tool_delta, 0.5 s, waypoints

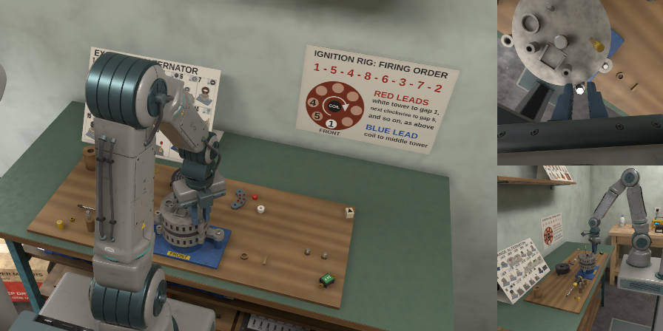R -74 924 839, 0 100 0, 90 0 44, 19. Base. Camera 1087, 3 67 74, 100 -4 0

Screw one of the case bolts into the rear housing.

R500501500500500374500 B500500500
